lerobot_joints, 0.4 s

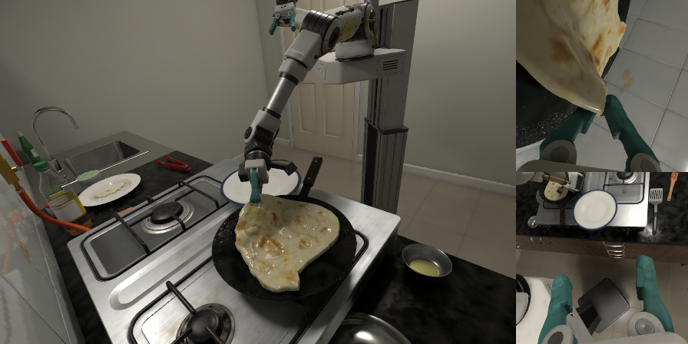R joints 52 77 126 141 103 -65 36, 292 60 536, 30 61 -73, 90 -44 0, 72. L joints 55 84 22 63 47 -53 -133, 442 674 207, 10 90 -42, 5 41 91, 1. Torso joints 888. Camera 390 1150 534, 7 -88 -47, -99 0 -15
{"right_j1.pos": 51.9, "right_j2.pos": 76.8, "right_j3.pos": 126.4, "right_j4.pos": 140.9, "right_j5.pos": 102.8, "right_j6.pos": -64.9, "right_j7.pos": 36.2, "right_grip.pos": 100, "left_j1.pos": 55.3, "left_j2.pos": 84.0, "left_j3.pos": 22.3, "left_j4.pos": 63.4, "left_j5.pos": 47.2, "left_j6.pos": -52.8, "left_j7.pos": -133.5, "left_grip.pos": 1, "t1.pos": 887.9}

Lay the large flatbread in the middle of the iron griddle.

{"right_j1.pos": 51.9, "right_j2.pos": 76.8, "right_j3.pos": 126.3, "right_j4.pos": 140.9, "right_j5.pos": 102.8, "right_j6.pos": -64.9, "right_j7.pos": 36.2, "right_grip.pos": 100, "left_j1.pos": 51.4, "left_j2.pos": 90.4, "left_j3.pos": 23.0, "left_j4.pos": 55.4, "left_j5.pos": 49.7, "left_j6.pos": -52.3, "left_j7.pos": -136.0, "left_grip.pos": 0, "t1.pos": 887.9}
